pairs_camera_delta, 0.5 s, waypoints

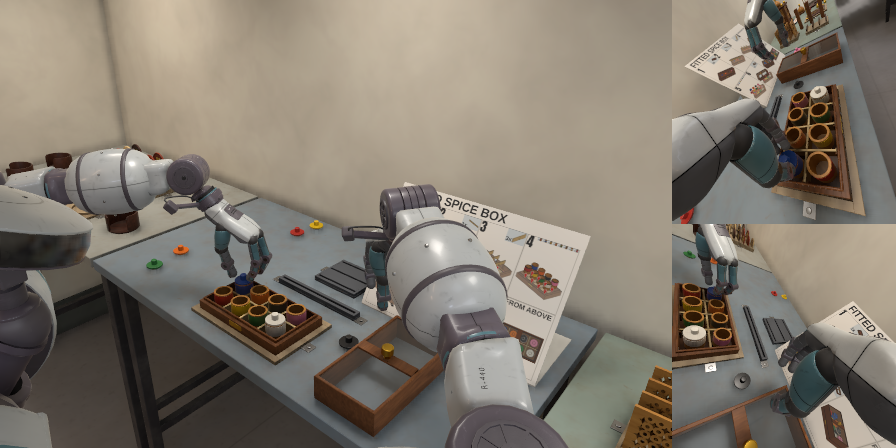R 86 130 1048, 0 90 43, -7 -43 90, 52, tips 21 22 154, 34 94 155, 9 94 155. L -217 109 1237, -1 90 43, -98 -9 18, 25, tips 22 -35 153, 29 -80 155, 6 -81 155. Base. Camera 1511, 1 -90 -43

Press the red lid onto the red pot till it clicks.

R: position x=+0 y=+0 z=+0 grip=+1 thumb thumb_x=+0 thumb_y=+0 thumb_z=+0 index index_x=+0 index_y=+0 index_z=+0 middle middle_x=+0 middle_y=+0 middle_z=+0 | L: position x=+20 y=-64 z=+44 grip=-1 thumb thumb_x=+0 thumb_y=+0 thumb_z=+0 index index_x=+0 index_y=+0 index_z=+0 middle middle_x=+0 middle_y=+0 middle_z=+0 | base forward=+0 left=+0 turn_left=+0.0
